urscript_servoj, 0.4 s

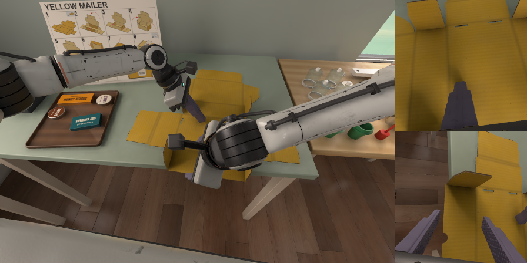R joints 99 14 -113 123 58 -58 35, 371 55 47, 33 33 -89, 94 -12 31, 80. L joints 80 31 -93 74 107 -58 -51, 554 60 19, 4 -50 -86, -100 -5 -2, 0. Torso joints 302. Base. Head 8 53. Camera 142 11 484, 60 9 -79, 15 -99 0
servoj([1.7344, 0.2527, -1.9668, 2.1482, 1.0061, -1.0132, 0.6038]) # right
rq_move(95) # right
servoj([1.3970, 0.5355, -1.6291, 1.3002, 1.8670, -1.0160, -0.8986]) # left
rq_move(255) # left
set_torso([0.302])
set_base([0.000, 0.000, 0.0000])
set_head([0.1483, 0.9194])

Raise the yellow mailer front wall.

servoj([1.6859, 0.2513, -1.9975, 2.1179, 0.9487, -0.9938, 0.6055]) # right
servoj([1.3780, 0.5203, -1.6378, 1.2837, 1.8658, -1.0098, -0.9047]) # left
rq_move(254) # left
set_base([0.000, 0.000, 0.0006])
set_head([0.1468, 0.9190])
